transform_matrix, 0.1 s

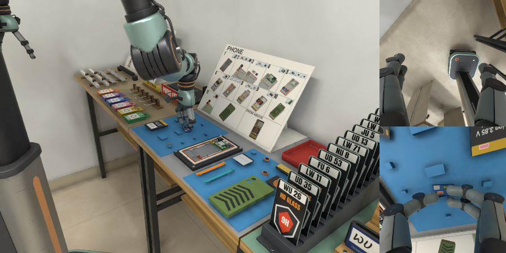R 381 -357 802, 0 0 -100, 87 50 0, 12, tips 0 -15 130, 12 14 131, -12 14 131. L 469 332 1027, 0 0 -100, 0 -100 0, 126, tips 0 75 145, 12 -74 147, -12 -74 147. Base. Camera -541 -486 1283, 88 11 -46, 12 -99 0
right matrix: -0.500 0.866 -0.004 0.381 0.866 0.500 0.001 -0.357 0.003 -0.003 -1.000 0.802; gripper: 0.012; thumb: 0.000 -0.015 0.130; index: 0.012 0.014 0.131; middle: -0.012 0.014 0.131
left matrix: 1.000 0.000 -0.001 0.469 0.000 -1.000 -0.001 0.332 -0.001 0.001 -1.000 1.027; gripper: 0.126; thumb: 0.000 0.075 0.145; index: 0.012 -0.074 0.147; middle: -0.012 -0.074 0.147
base: 0.000 0.000 0.000

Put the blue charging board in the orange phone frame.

right matrix: -0.492 0.870 -0.004 0.382 0.870 0.492 0.000 -0.357 0.002 -0.003 -1.000 0.800; gripper: 0.013; middle: -0.012 0.015 0.131
left matrix: 1.000 0.000 -0.001 0.469 0.000 -1.000 -0.002 0.332 -0.001 0.002 -1.000 1.027
